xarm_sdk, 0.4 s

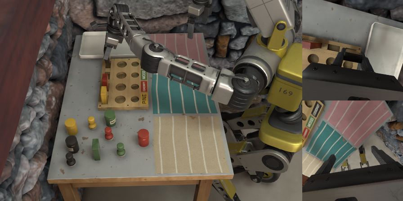R 345 -61 196, 0 0 -100, 0 -100 0, 110. L 650 161 85, 28 20 -94, 56 -83 0, 43. Base. Camera -120 994 1004, 37 -57 -74, -84 -54 0
right.set_servo_cartesian([344.8, -60.7, 196.5, -179.9, 0.0, -0.1])
right.set_gripper_position(850)
left.set_servo_cartesian([650.0, 160.7, 85.5, -179.8, -20.2, 34.2])
left.set_gripper_position(334)
base.move(0.0, 0.0, 0.0)

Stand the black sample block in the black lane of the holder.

right.set_servo_cartesian([344.7, -60.5, 196.5, -179.9, 0.0, -0.1])
left.set_servo_cartesian([649.9, 161.5, 71.0, -179.9, -20.2, 34.1])
left.set_gripper_position(234)
base.move(0.3, 0.0, 0.0)
